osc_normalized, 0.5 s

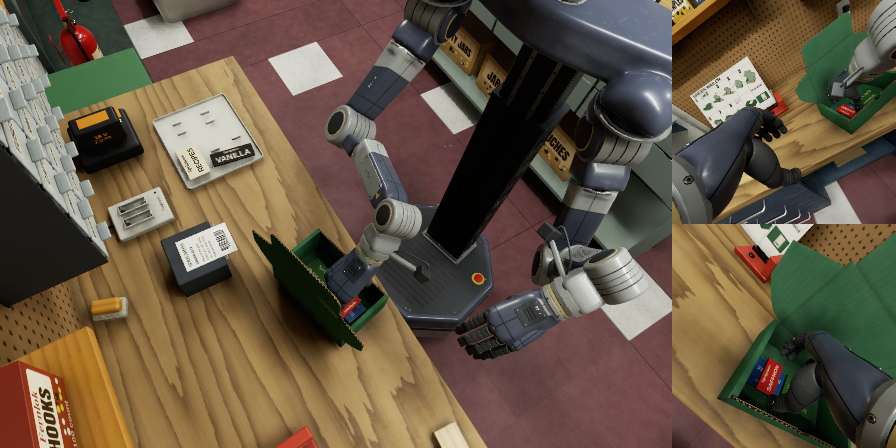R 545 47 935, 0 -5 -100, 100 1 0, 66, tips 15 6 124, 24 87 125, 6 87 125, -10 41 64, -22 40 58. L 448 270 1083, 13 -21 -97, -95 26 -18, 60, tips 15 -9 124, 21 -84 125, 4 -84 125, -13 -85 121, -28 -87 109. Base. Camera 827 245 1899, -35 -32 -88, -73 68 5

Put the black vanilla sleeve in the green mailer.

[-0.042, -0.239, 0.452, -0.010, 0.009, 0.150, -0.38, 0.000, 0.000, 0.000, 0.000, 0.000, 0.000, 0.000, 0.000, 0.000, 0.000, -0.006, 0.006, 0.000, 0.000, 0.000, 0.000, 0.000, 0.000, 0.000, 0.000, 0.000, -0.25, 0.000, 0.000, 0.000, 0.000, 0.000, 0.000, 0.000, 0.000, 0.000, 0.000, 0.000, 0.000, 0.000, 0.000, 0.000, 0.000, 0.000, 0.000]
